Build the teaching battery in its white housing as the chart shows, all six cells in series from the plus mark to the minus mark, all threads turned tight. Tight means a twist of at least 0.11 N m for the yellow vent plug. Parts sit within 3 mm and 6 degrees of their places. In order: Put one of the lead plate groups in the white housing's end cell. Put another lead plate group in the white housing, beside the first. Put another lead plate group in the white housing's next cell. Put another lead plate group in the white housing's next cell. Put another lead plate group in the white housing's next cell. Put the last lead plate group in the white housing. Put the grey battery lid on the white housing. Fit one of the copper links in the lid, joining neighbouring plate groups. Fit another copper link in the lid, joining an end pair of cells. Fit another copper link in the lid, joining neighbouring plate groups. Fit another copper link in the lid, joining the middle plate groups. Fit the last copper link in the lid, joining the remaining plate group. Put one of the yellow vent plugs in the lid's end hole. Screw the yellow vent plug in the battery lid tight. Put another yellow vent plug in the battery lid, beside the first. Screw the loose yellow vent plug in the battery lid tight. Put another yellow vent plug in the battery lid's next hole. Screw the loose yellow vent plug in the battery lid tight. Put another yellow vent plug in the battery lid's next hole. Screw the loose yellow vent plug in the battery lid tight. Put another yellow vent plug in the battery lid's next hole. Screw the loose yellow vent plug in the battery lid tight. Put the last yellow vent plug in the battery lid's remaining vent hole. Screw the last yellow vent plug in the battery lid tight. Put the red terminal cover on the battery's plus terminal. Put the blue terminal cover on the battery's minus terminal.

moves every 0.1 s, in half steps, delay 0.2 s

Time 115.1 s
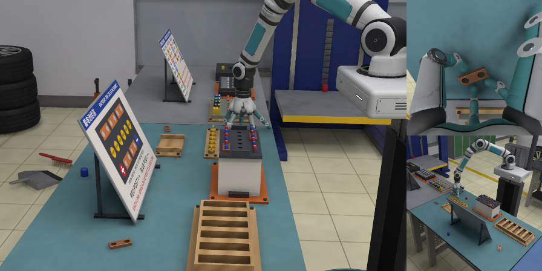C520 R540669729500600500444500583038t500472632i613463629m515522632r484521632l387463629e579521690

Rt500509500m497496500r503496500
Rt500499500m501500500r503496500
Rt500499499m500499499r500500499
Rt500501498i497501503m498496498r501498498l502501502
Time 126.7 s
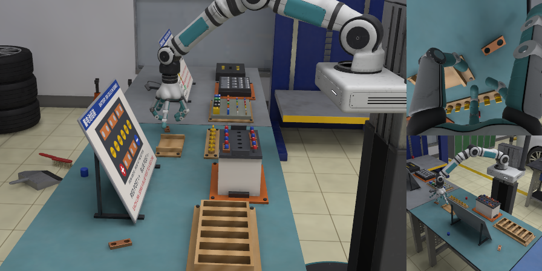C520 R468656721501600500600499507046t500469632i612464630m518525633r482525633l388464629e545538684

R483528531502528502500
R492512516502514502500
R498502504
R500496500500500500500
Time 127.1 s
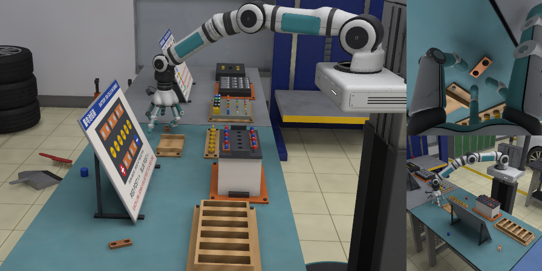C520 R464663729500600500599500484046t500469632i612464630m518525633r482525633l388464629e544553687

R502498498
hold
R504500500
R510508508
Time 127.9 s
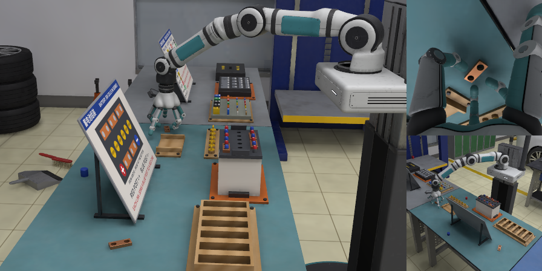C520 R466667732500600500599500484046t500469632i612464630m518525633r482525633l388464629e545556689

hold
Rt500500501
hold
Ri501499499m499499501r501499501
Rt500504501m497496501r503496501
Rt500507500m495494500r505494500
Rt500510500m494492500r506492500
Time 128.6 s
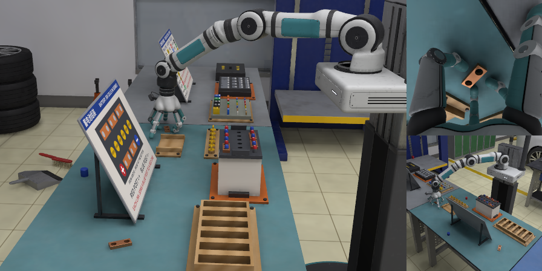C520 R466669732500600500599500484045t500469632i612464630m518524632r482524632l388464629e545557689

Rt500510500m494491500r506491500
Rt500510500m498496500r504494500
Rt500497500m497496500r499501500
Rt500499499m499499499r500499499
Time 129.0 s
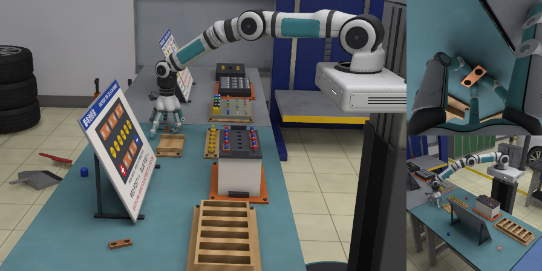C520 R466669732500600500599500484022t500481632i612463629m511515632r489516632l388464629e545558689

Rt500501498i499501501m498498498r502497498l502501502
R502500498t500505497i496502504m499498498r503496498l505501504
Rt500506497i493502506m498497498l506502505
Rt500505498l506502505
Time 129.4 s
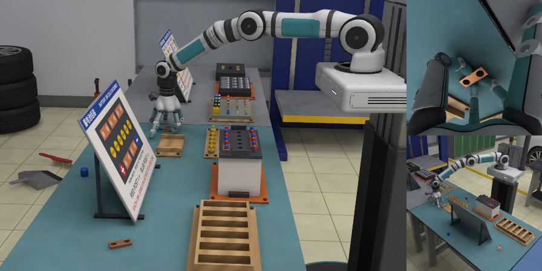C520 R466669732500600500599500484021t500480632i612464630m510514632r489515632l389464630e545558689

R502494498i494502505r501496498l506502505
R502474498500496500500i494502505m499496498l506502505
R502446498500488500500i494502505r502495498l506502505
R502416498500460500500i494502504l506502504
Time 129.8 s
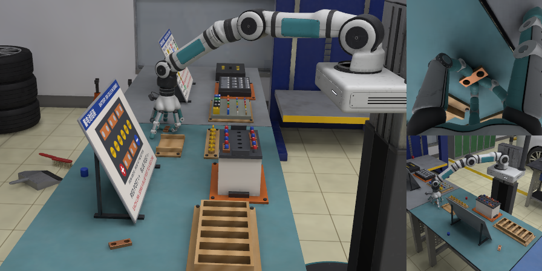C520 R466669732500600500599500484020t500481632i607465635m509515632r490515632l394465635e545555689

R504398498500430500500m499495497l506502504
R502394500500410500500l507502504
R502396498500400500500i496501503l507502504
R504402492500398500500i495502503l507502504
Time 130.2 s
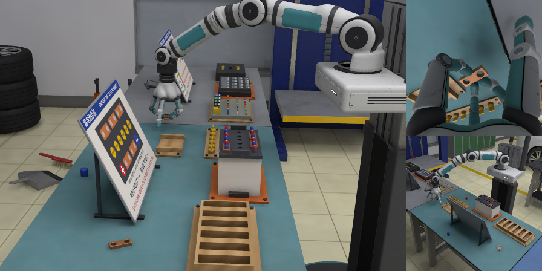C520 R466650732500600500598500522020t500481632i599468640m510514632r490515633l401468640e546539688

R508410486500398500500i496501502l506502503
R513422476500398498500i500500499r501495497
R517432467500398498500i498500501
R521446453500398498500i496501502
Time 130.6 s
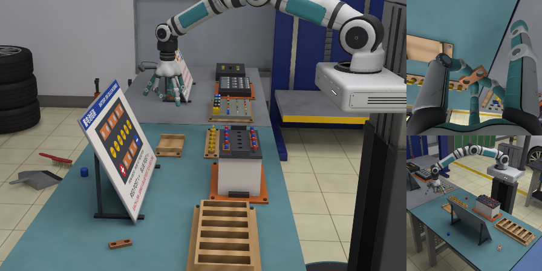C520 R467630730499600500554500584020t500481632i595469643m510514632r490515633l409470644e550524685

R526458443500398500500
R532472431498398500500
R536482421498398498500i498501501m500495498
R541490415500400498500
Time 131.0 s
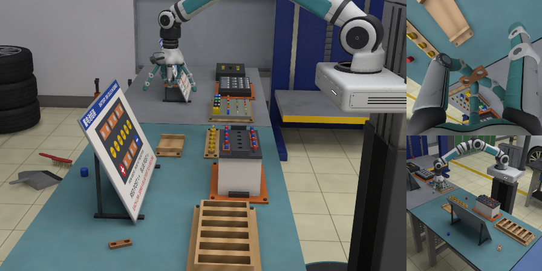C520 R472620719499600500480499598020t500481632i592470644m510514632r490515633l410471645e555510678

R543494409500400500500
R543498407500398500500
R543498407500398498500
R543498409500398498500
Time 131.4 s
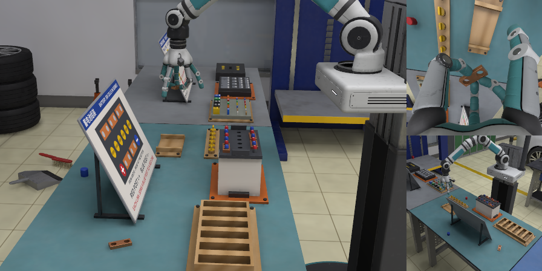C520 R480618700499600500417499556020t500481632i590471645m510514632r490515633l410471645e561498668

R543498409498398498500
R543498407498398500500
R543496407498398500500
R545496409500400498500
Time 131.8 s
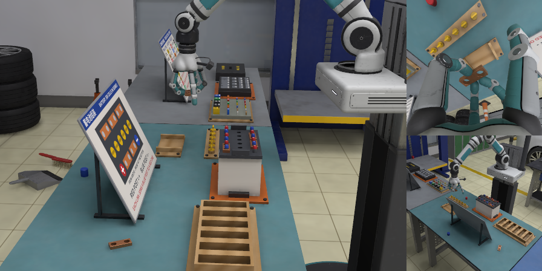C520 R489619680500600500402500482020t500481632i590471645m510514632r490515633l410471645e567490659

R543498409500400500500
R543498409498398500500i499500500m500495497r500494497
R543498409498398498500
R543498409500398500500
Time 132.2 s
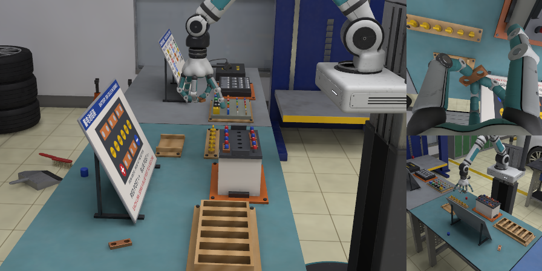C520 R499618659500600500442500418020t500481632i590471645m510514632r490515633l410471645e573485650

R543498409500398500500
R545498411500398498500
R543500411498400498500
R541502413498400500500
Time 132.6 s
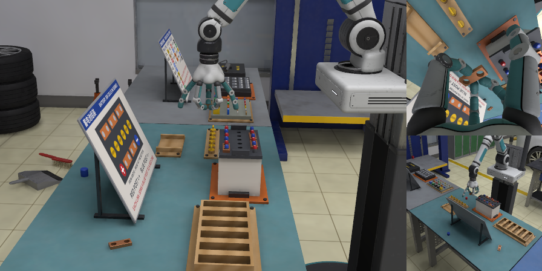C520 R508618639500600501516501401020t500481632i589471645m510514632r490514633l410471645e579482642

R538506419498398500500
R536514427498398500500
R530524437498402500500
R523532457498416500500
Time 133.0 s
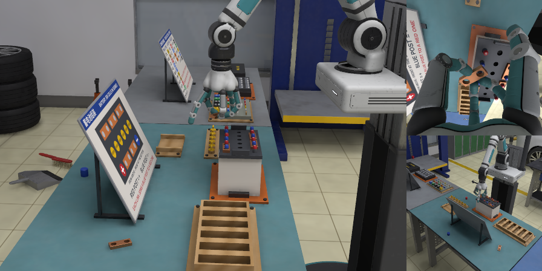C520 R516620620500600501581500441020t500481632i589471645m510514632r490514633l410471645e582481635

R515534476498434500500
R506522492500464500500m501494497r500495496
R502506500500488500500
hold
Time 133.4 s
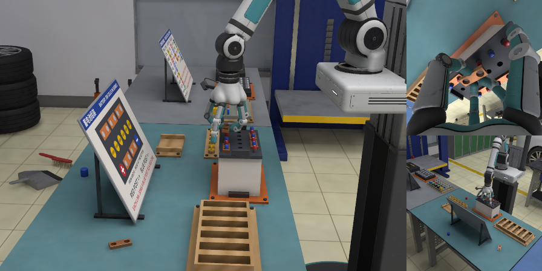C520 R520627611500600500600500494020t500481632i589471645m510514632r490514633l410471645e578483631

hold
R502498502
hold
hold
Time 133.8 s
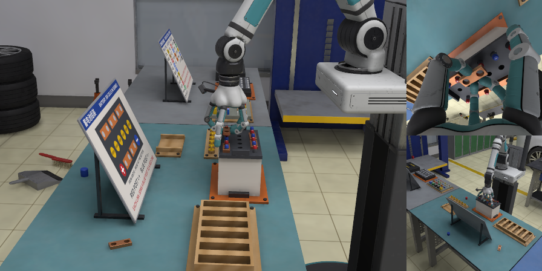C520 R520627611500600500600500496020t500480632i589471645m510513632r490514632l410471645e578483631

R502498504
hold
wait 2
R502510504500504500500
R504524508500506500500
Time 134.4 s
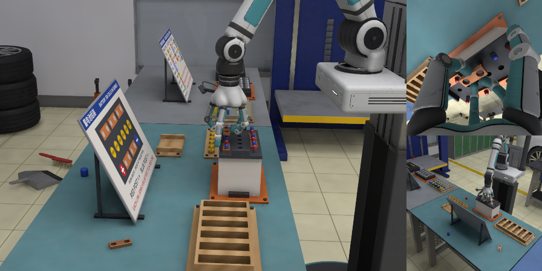C520 R520627612500600500600500496020t500480632i589471645m510513632r490514632l410471645e578483631

R504532506
R504532504
R502520502
Rr500495498
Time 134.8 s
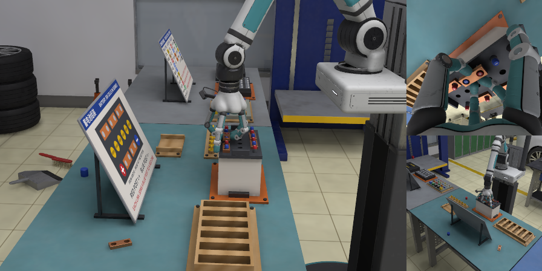C520 R520633612500600501600500494020t500480632i592469643m510514632r490514632l410471645e574486630

hold
hold
R502498502t500503499i499502501m500497499r500498499
Rt500501500i501500500m499500500r500500499
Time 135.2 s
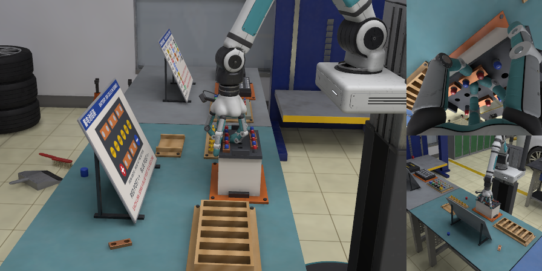C520 R520635612500600501600500494020t500480632i591468643m510514632r489514632l410470645e573486630

Rt500499500i500501500m500501500r500501500
Ri499500500m501501500r499501500
Rt500498500
R502494502m502501500r499501500
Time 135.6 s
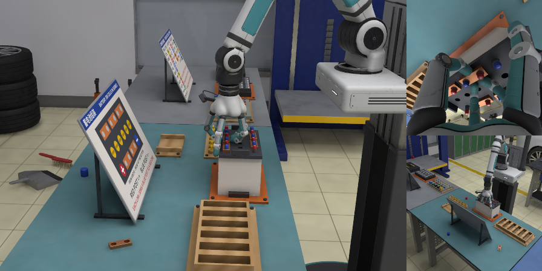C520 R520635612500600501600500494023t500479632i592467643m510515632r489515632l410470645e573486630

R502474502t500496500i500501500m503503500r498503500
R500454502498506500500
R486450496498532500500t500499500i505500498m502503500r498502500l495498497
R470458489500562500500i511498494r499502500l486495492
R456474485500584500500i513498492r499501500l484495490
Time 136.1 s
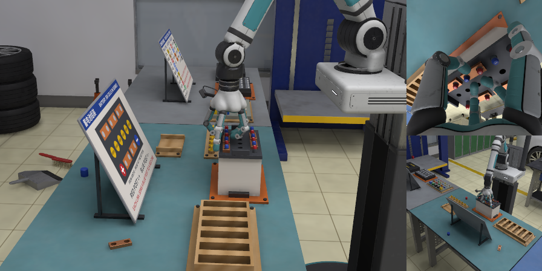C520 R520628612500600500599500489030t500475633i591468643m513517632r487518632l410471645e578483631

R450490484500596500500i512497492l485496490
R448498484500600500500i509498493m500501500l490497492
R448498484500602500500i507498495l494498495
R451500482500602500500i506499496l496499497
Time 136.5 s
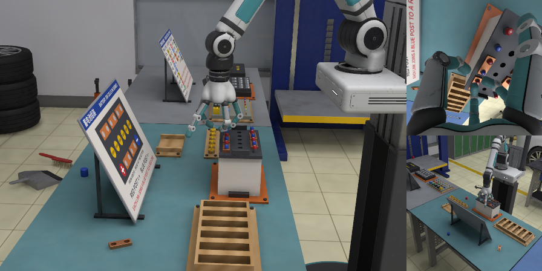C520 R510624609500600500572500431031t500476633i606465635m514519632r486519632l392465634e574486630

R451500482500602500500i503499497
R451502482500602502500
R450504484500600502500i502499498l499500499
R452508485500600500500l498499498
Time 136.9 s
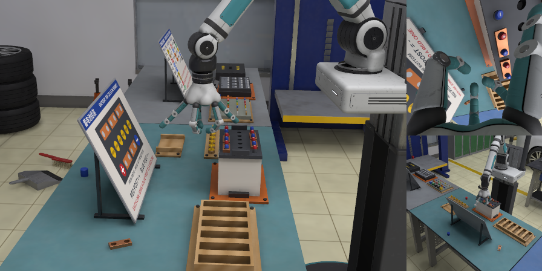C520 R498624605501600500503500400031t500476633i611464631m514519633r486519632l388464630e567492627

R452510485500602502500
R452512485500602502500i501500498
R456514485498596502500l500500499
R464514489498580502500i501500499
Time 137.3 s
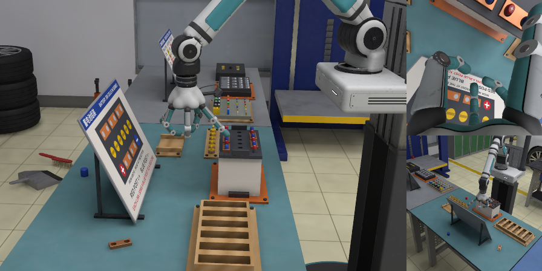C520 R487627601500600501433501426031t500476633i613463629m514519633r486519632l387463629e560499625

R474510493500558500500i504499496l499500499
R488504498500532500500i504499496l498499498
hold
Ri503499497l497499497
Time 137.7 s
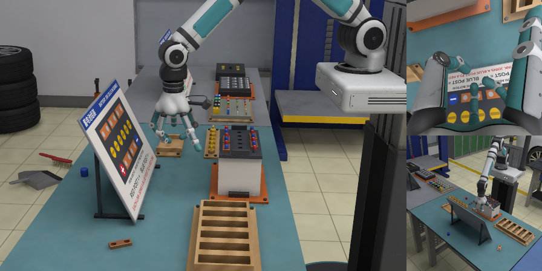C520 R480630598501600500404501471031t500476633i611464631m514519633r486519632l390464632e556504624

Ri502499498
B500501500
Ri503499497 B500507500
Ri502499498 B501517500
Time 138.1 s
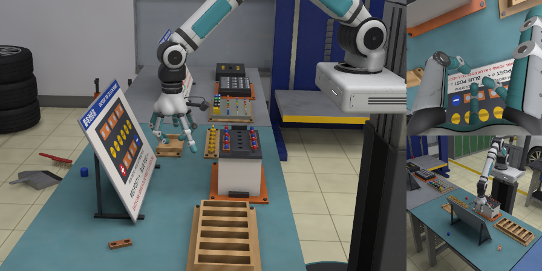C520 R480630598500600500404500472031t500476633i611464631m514519633r486519632l389464631e556504624

Ri502499498 B503530500
B504541500
B504550500
B504556500
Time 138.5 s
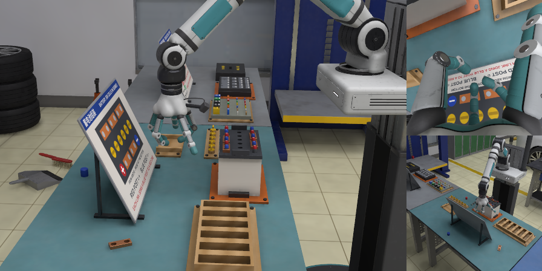C520 R479629589500600500404500472031t500476633i612463630m514519633r486519632l389464631e555504612

B505560500
B505561500
B504559500
B504554500
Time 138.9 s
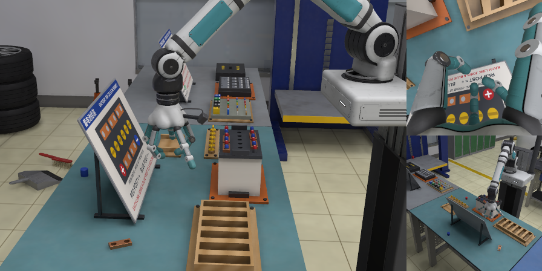C520 R479629563500600500404500472031t500476633i613463629m514519633r486519632l389464631e555504586

R502496504 B504547500
B503537500
B502526500
B501514500
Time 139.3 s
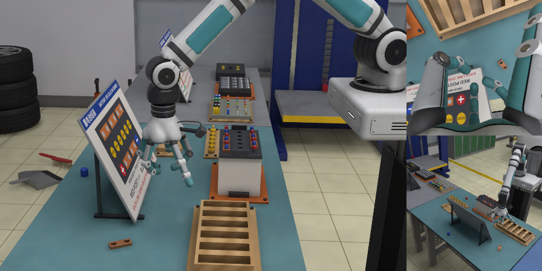C520 R478630541500600500404500472031t500476633i613463629m514519633r486519632l389464631e554504565

hold
hold
hold
hold
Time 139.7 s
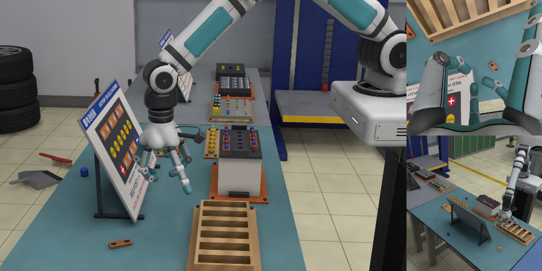C520 R477629536500600500404500472031t500476633i613463629m514519633r486519632l389464631e554504562

hold
hold
hold
hold
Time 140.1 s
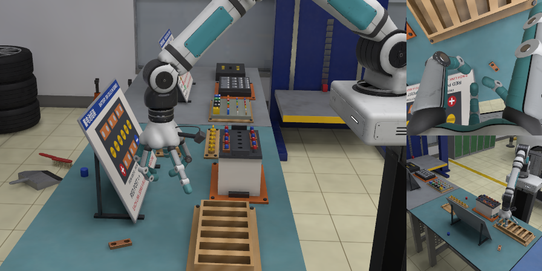C520 R477630536500600500404500472031t500476633i613463629m514519633r486519632l389464631e554504561

R490472498500522500500
R478442493500546500500
R466414489500568500500
R460398489500584500500
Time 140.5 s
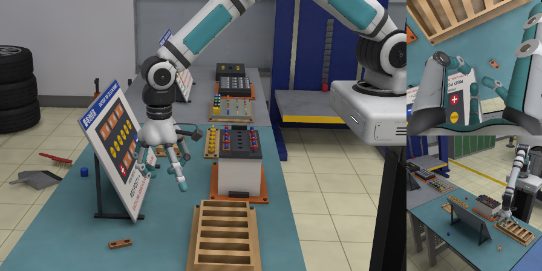C520 R475624535500600500401500489031t500476633i613463629m514519633r486519632l389464631e555503562

R456390487500590502500
R454390487500592500500
R454388487500594500500
R456400487500592500500
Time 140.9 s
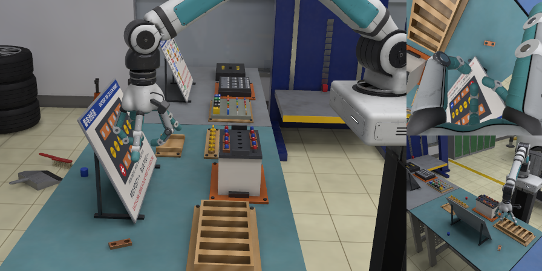C520 R465601531500600500415500552031t500476633i613463629m514520633r486519632l389464631e556502562

R464458485500576500500
R474526483500554500500
R486580486500528500500
R496608488500510502500
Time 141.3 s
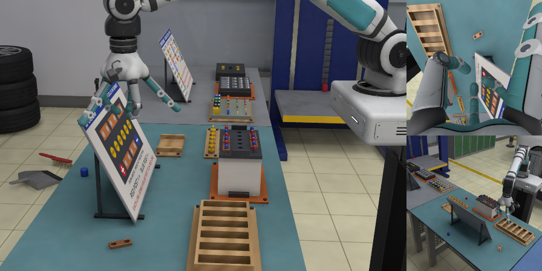C520 R457592528501600500457500590031t500476633i613463629m514520633r486519632l389464631e551508560

R502618490
R502618490
R502620490
R502620490
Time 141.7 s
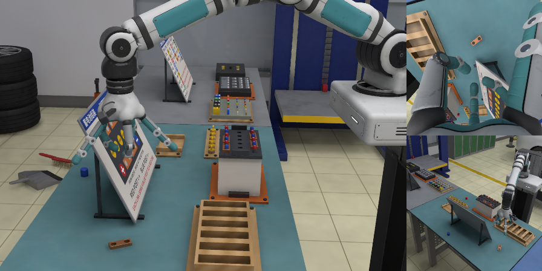C520 R456616525500600501461500592031t500476633i613463629m514520633r486519632l389464631e546518557

R502618490
R502616488
R502612490
R502604492
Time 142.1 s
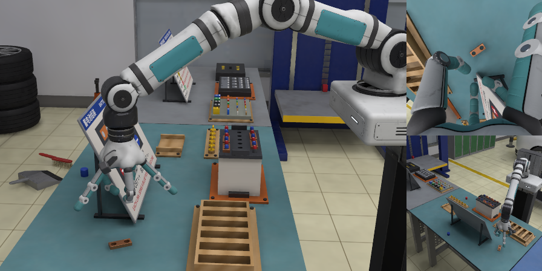C520 R456643522500600501461500592031t500476633i613463629m514520633r486519632l389464631e541533554

R502582494
R502556496
R502526498
R502506500
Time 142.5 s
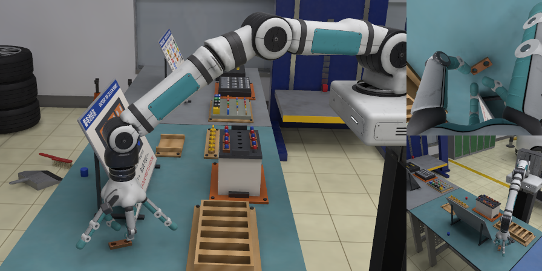C520 R456662520500600501461499592031t500476633i613463629m514520633r486519632l389464631e538547552

hold
hold
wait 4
R490506510
R480518515
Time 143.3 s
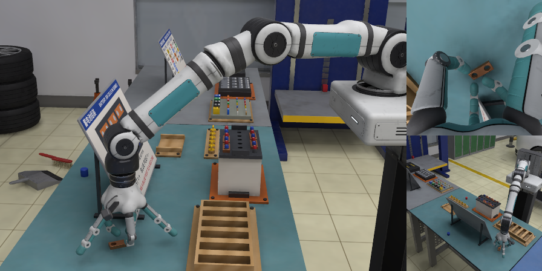C520 R456663520500600500461500592031t500476633i613463629m514520633r486519632l389464631e538548552

R484526512
R494526504
R500514502
hold
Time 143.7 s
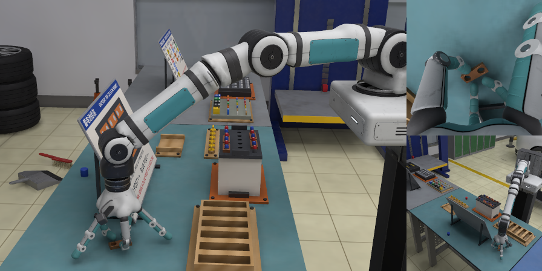C520 R452668522500600500461500592031t500476633i613463629m514520633r486519632l389464631e537557553

R502498502
hold
Rt500501500m499499500r501499500
Rt500505500m498496500r503496500
hold
Rt500504500m497496500r503496500
Rm497496500r503496500
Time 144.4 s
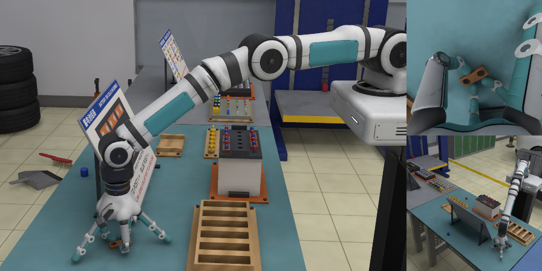C520 R452669522500600500461500592026t500479632i613463629m513517632r488517632l389464631e537558553

Rt500499500m499500500r500499500
Rt500502499i499500501m500499499r501499499l499500499
Rt500505497i496501503m499498497r501498497l502500501
Rt500506496i493503506m498496497r502496497l505502504
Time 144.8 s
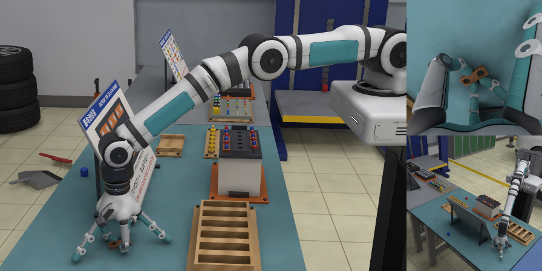C520 R452669522500600500461500592022t500480633i613463629m511515633r489515633l389464631e537558553

Ri494502505l506502505
R502492502t500505497i494502505l506502505
R502470502i494502505r502495497l506502504
R502442504i494502505
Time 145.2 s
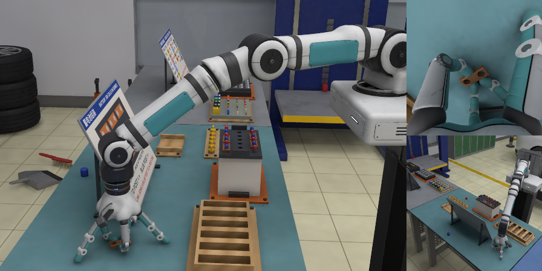C520 R452669522500600500461500592021t500482632i607465634m511515632r489515632l395466636e537557553

R504410506t500504498i494502504l502501501
R508388510i494502504
R508378512
R510376512i495502503
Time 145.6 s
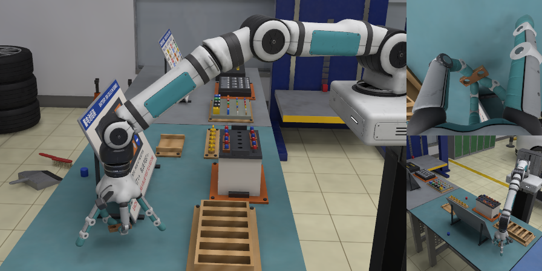C520 R453651523499600500461500592021t500482632i599468640m510515632r490515632l404469643e538541554

R510376512
R508376514
R508376514i497501501l496498497
R510376514
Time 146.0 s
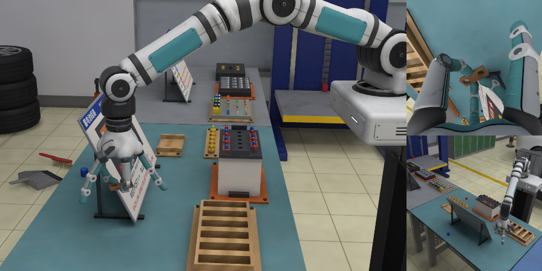C520 R454625525499600500461499592021t500482632i594470643m510515632r490515632l405469643e544522557

R510376514i497501501m499495497
R510378514i497501501
R511380518500504498500
R519390529500510498500
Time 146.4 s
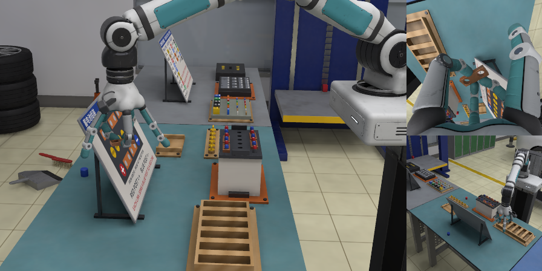C520 R456598527499600500461500592021t500482632i591471644m511515632r490515632l405469643e550510560

R538440557500528500500
R557496586500546500500
R563528598500554498500
R563538598500554498500
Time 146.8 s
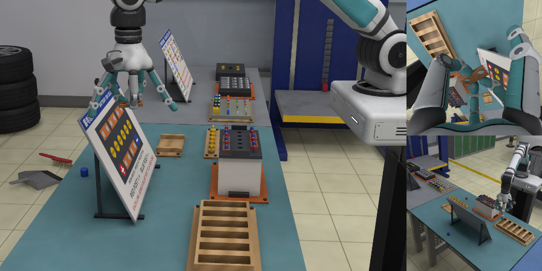C520 R463585539499600500480500598021t500482632i589471645m511515632r490515632l405469643e559497566

R563542596500556500500
R563542596500556500500
R563542596500554500500
R563544598502554500500r501494497
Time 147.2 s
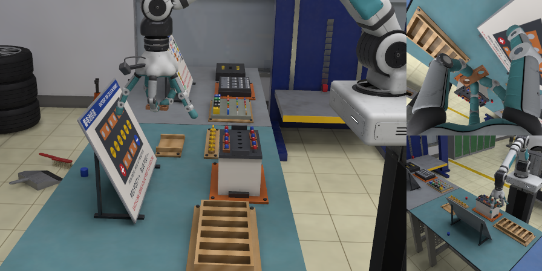C520 R477595560500600500522500597021t500482632i589471645m511515632r490515632l405469643e568487575

R563542598502556500500
R563542596500556498500
R563542596500556498500
R563544596500554500500
